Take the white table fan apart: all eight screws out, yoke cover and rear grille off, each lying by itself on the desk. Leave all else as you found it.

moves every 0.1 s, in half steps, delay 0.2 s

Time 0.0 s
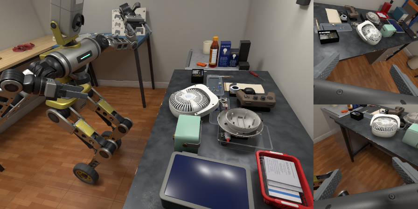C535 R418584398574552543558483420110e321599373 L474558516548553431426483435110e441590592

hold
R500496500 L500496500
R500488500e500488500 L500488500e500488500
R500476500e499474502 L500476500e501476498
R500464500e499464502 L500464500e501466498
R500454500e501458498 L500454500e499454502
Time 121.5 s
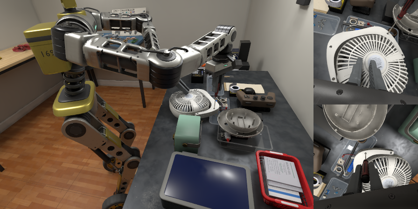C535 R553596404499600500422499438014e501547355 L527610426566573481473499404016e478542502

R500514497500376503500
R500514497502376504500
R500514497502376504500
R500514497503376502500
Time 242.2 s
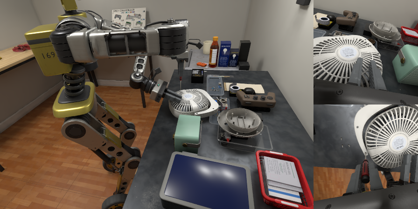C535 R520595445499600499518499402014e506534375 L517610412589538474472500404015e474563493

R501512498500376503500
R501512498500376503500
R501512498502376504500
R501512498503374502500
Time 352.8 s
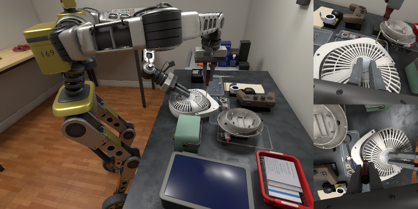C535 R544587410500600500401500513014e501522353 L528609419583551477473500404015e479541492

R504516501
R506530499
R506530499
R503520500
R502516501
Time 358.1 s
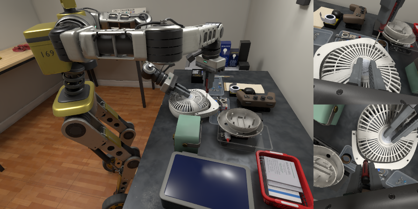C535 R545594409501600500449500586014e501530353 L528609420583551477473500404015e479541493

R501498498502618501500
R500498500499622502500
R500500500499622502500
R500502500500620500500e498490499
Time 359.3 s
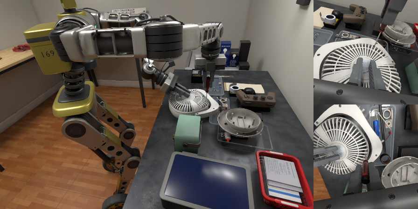C535 R545594409501600500597499474014e501528352 L528609420583551477473500404015e479541493

R502500501500620500500
R500500500500620500500
R502500501500622500500e500490503
R502502501500622500500
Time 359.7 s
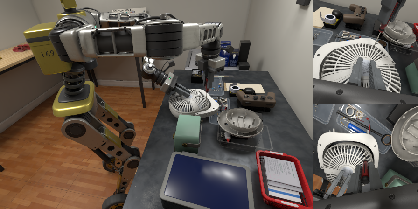C535 R544594409500600500540500408014e501528353 L528609420583551477473500404015e479541493

R502502501502620501500
R501504498502620501500
R503502500502622501500
R503502500499622502500
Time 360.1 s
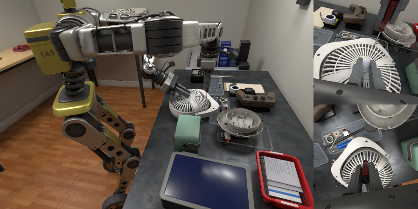C535 R544594409501600500454500411014e501526353 L528609420583551477473500404015e479541492

R502504501499622502500e501490506
R503506500500612500500
R501508498500570500500
R501512498502526501500
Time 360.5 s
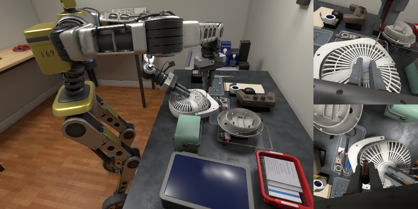C535 R545594409500600500405500470014e501526353 L528609420583551477473500404015e479541492

hold
R501512498500500500500
hold
hold
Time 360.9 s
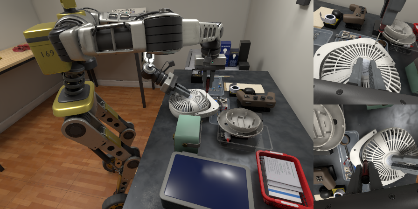C535 R545594409500600500401500513014e501525353 L528609420583551477473500404015e479541492

R503506500
R504500501
hold
R503502500500492500500
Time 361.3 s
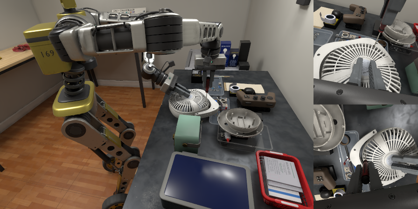C535 R545594409500600500401500513014e501525353 L528609420583551477473500404015e479541492

R501506498500452500500
R498510499500410500500
R497508498500390500500
R497510498499394502500
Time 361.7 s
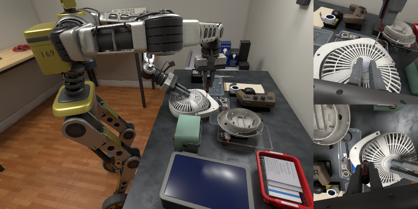C535 R545594409500600500400500499014e501525353 L528609420583551476473500404015e479541493

R498510499499432502500
R498510499499472502500
hold
hold
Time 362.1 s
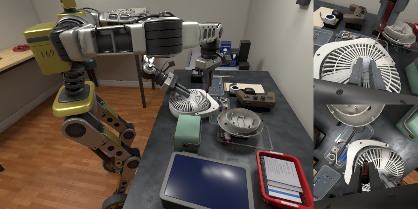C535 R544594409501600500424501435014e501527353 L528609420583551477473500404015e479541493

R500510497499456504500
R500510497498410503500
R498510499499390502500e500502500
R498510499499388502500
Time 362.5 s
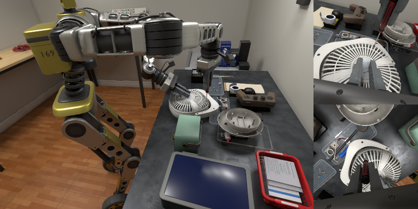C535 R545594409501600500441501419014e501527353 L528609420583551477473500404015e479541493

R500510497499388502500
R500510497499386502500
R500510497499386502500
R498510499499388502500
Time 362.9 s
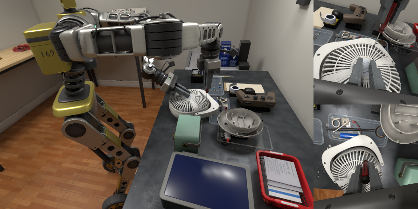C535 R545594409501600500519500402014e501527352 L528609420583551477473500404015e479541492

R500510497499388502500e500502500
R500510497499388502500e500500500
R500510497499388502500e502506501
R500510497498388503500e502506504
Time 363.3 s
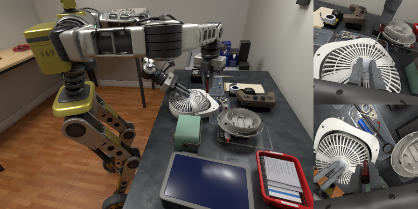C535 R545594409501600501585499447014e501528352 L528609420583551477473500404015e479541492

R500510497498388503500e502504504
R498510499499386502500e500504500
R498510499499386502500
R500510500498388503500
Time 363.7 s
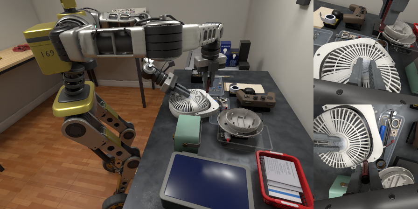C535 R545594409501600500599499516014e501528352 L528609420583551476473500404015e479541492

R500510500498388503500
R498510499499388502500
R498510499499388502500
R498510499499388502500
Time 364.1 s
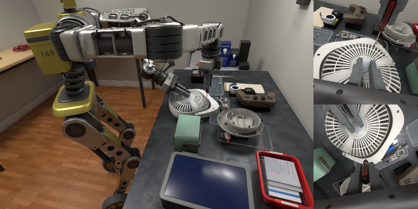C535 R545594409501600500546499589014e501529352 L528609420583551476473500404015e479541492

R500508500498386503500
R500506500498402503500e500500503
R503502500499484502500
R503500500500570503500
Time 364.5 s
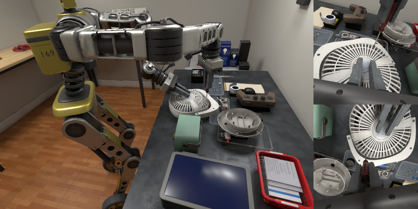C535 R545594409501600500467500594014e501530352 L528609420583551477473500404015e479541492

R503498500500612503500
R503500500500620500500e500488503
R501500498500620500500
R500500500500620500500
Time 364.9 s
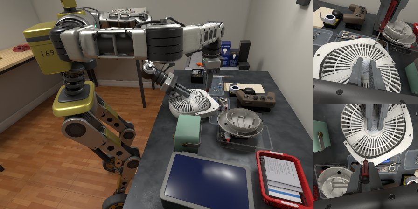C535 R545594409500600500515500599014e501530353 L528609420583551476473500404015e479541492

R501500498500620500500
R503502500500622500500
R503502500500622500500
R500502500500620500500
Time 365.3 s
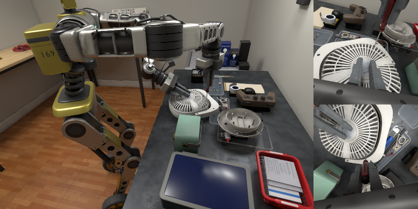C535 R545594409500600500586500550014e501528353 L528609420583551477473500404015e479541493

R500500500500620500500
R500500500500622500500e498490499
R502502501500622500500
R502502501500622500500
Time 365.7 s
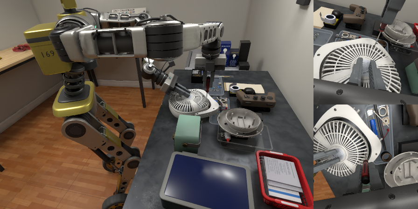C535 R545594409500600500593500464014e501528353 L528609420583551477473500404015e479541493

R502502501502622501500
R500502500500620500500
R502502501500620500500
R502502501500622500500e500490503
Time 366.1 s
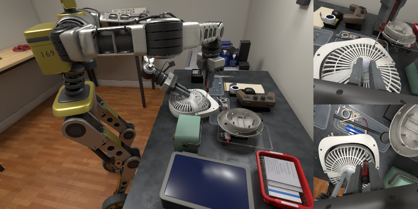C535 R545594409500600500529500404014e501527353 L528609420583551477473500404015e479541493

R502502501500622500500
R503502500500620500500
R503500500500620500500
R503500500500622500500
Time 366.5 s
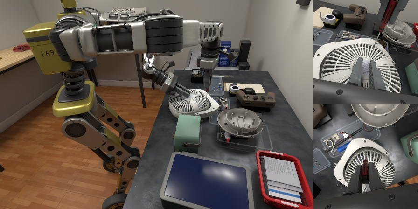C535 R545594409500600500444500417014e501526353 L528609420583551477473500404015e479541492

R503504500500622500500
R501506498502614501500e498494499
R498508499502572501500
R498510499
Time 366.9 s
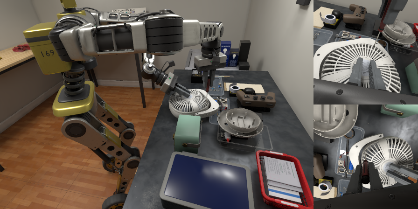C535 R545594409500600500400500492014e501526354 L528609420583551476473500404015e479541492

R498510499499504502500
hold
hold
R498510499499448502500
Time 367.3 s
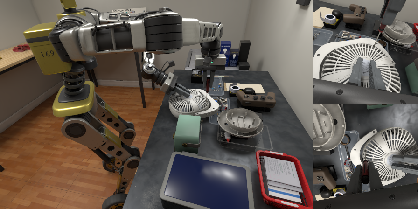C535 R545594409501600500401501514014e501525353 L528609420583551477473500404015e479541493

R498510499499398502500
R498510499499378502500
R498510499499378502500
R497510498499376502500
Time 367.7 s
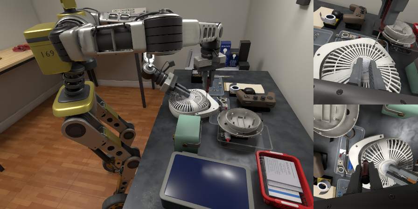C535 R545594409501600500405501468014e501525353 L528609420583551477473500404015e479541493

R498510496499376502500e502502501
R500510497499376502500
R500510497498374503500
R500510497498374503500
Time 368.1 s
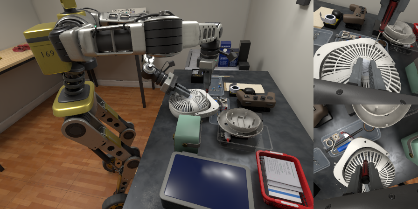C535 R544594409501600500465501406014e501526352 L528609420583551477473500404015e479541493

R498510499499376502500
R498510499499376502500
R500510497499376502500
R500510497499376502500e500500500
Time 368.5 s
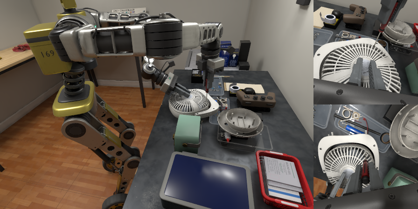C535 R545594409501600500552500414014e501527352 L528609420583551477473500404015e479541493

R500510497499376502500
R500510497498374503500
R500510497498374503500
R498510499499376502500
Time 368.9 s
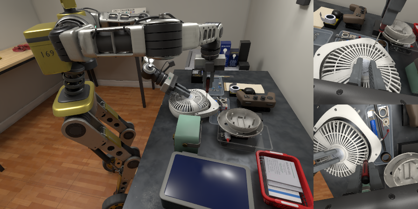C535 R545594409501600501599499487014e501527352 L528609420583551477473500404015e479541493

R498510499499376502500
R500510500498376503500
R500510500498376503500e500502503
R498510499499376502500e502498504
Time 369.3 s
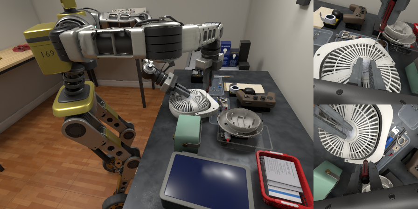C535 R545594409501600501572499569014e501529352 L528609420583551477473500404015e479541493

R498510499499374502500
R500508500499374502500
R500506500499392502500
R503502500499476502500
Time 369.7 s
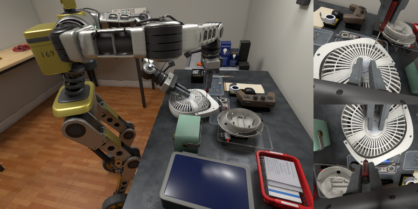C535 R545594409501600500490500600014e501529352 L528609420583551477473500404015e479542493

R503500500499564502500
R503498500499610502500
R503500500500620500500e502492504
R503500500500620500500
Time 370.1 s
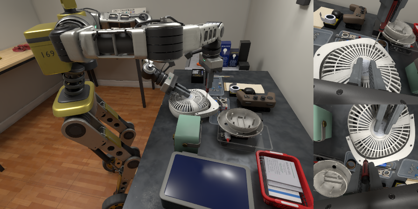C535 R545594409500600500493500600014e501529353 L528609420583551477473500404015e479541493

R500502500502620501500
R500502500502622501500
R501502498500622500500
R501502498500622500500
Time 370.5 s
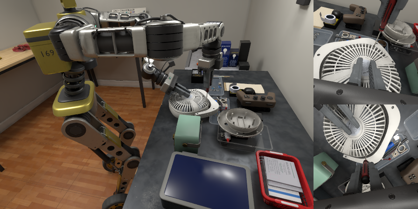C535 R545594409500600500565500576014e501528353 L528609420583551477473500404015e479541492

R500502500500620500500e498490499
R500502500500620500500
R502500501500622500500
R502500501500622500500
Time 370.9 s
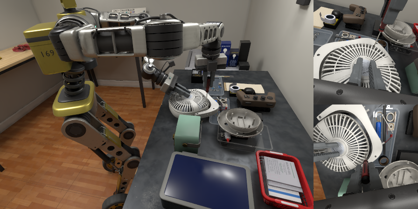C535 R545594409500600500599500485014e501528353 L528609419583551476473500404015e479541492

R502500501500622500500
R502502501500620500500
R500502500500620500500e498492499
R500502500502622501500
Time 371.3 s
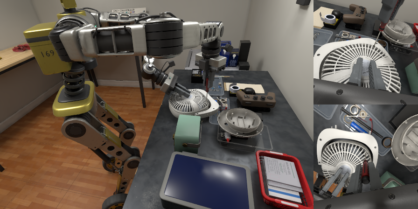C535 R545593409500600500550500413014e501527353 L528609420583551476473500404015e479541492

R502502501502622501500
R503502500500622500500
R503502500500620500500
R502500501500620500500e502490507
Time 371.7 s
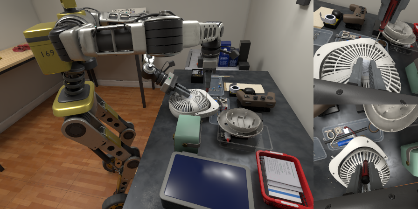C535 R545594409500600500464500407014e501526353 L528609420583551477473500404015e479541492

R503502500499622502500
R503502500500622500500
R501506498502612501500
R500508497502572501500
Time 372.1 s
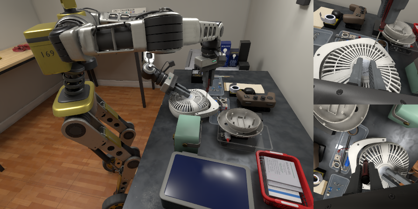C535 R545594409500600500408500460014e501525354 L528609419583551476473500404015e479541493

R498510499
R498510499499504502500
hold
hold
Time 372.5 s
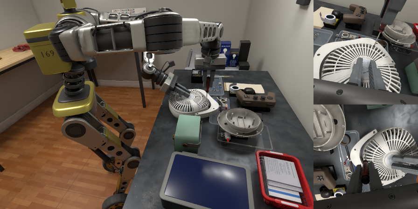C535 R545594409501600500401501513014e501525353 L528609420583551477473500404015e479541493

R498512499499448502500
R498512499499398502500
R497510498499380502500e502502501
R497510498499378502500
R498510499499376502500
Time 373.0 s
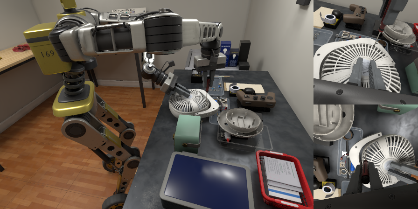C535 R545594409501600500402501478014e501525353 L528609420583551477473500404015e479541493

R498510499499374502500
R500510497499374502500
R500510497499376502500
R500510497499376502500
